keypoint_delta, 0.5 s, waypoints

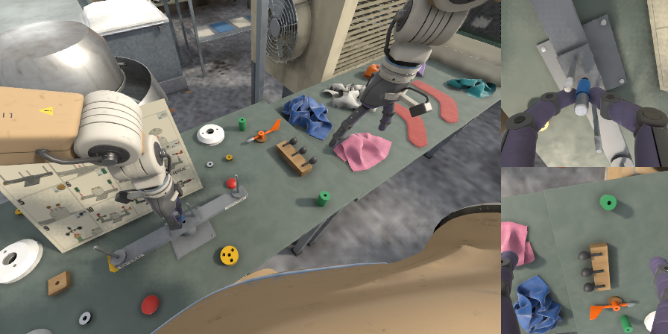R 263 347 353, 0 100 -1, -93 0 -37, 126, tips 0 -74 146, 0 74 147. L -182 487 203, 0 100 0, -21 0 98, 7, tips 0 11 144, 0 -13 146. Base. Camera 600, 0 81 59, 100 0 0

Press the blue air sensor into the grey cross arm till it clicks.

R500500499500500502500500502i500500500 L501508509502500479499498493t500465476i500550457 B500500500
